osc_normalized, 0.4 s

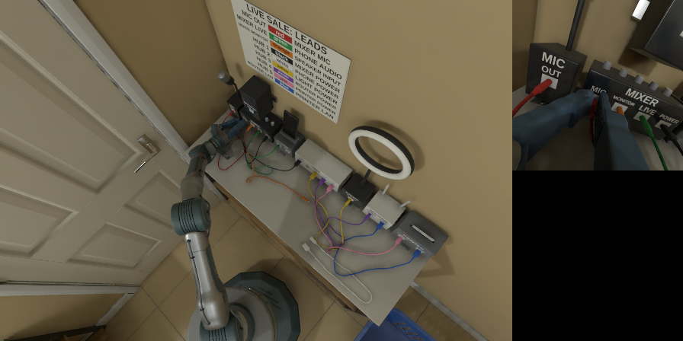R 796 339 897, 94 -30 -16, -28 -95 12, 8. Base. Camera 273 -177 2046, 27 28 -92, 45 -88 -14

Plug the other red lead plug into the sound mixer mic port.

[0.048, -0.014, -0.003, 0.000, 0.000, 0.000, 1.00, -0.002, 0.000, 0.001]
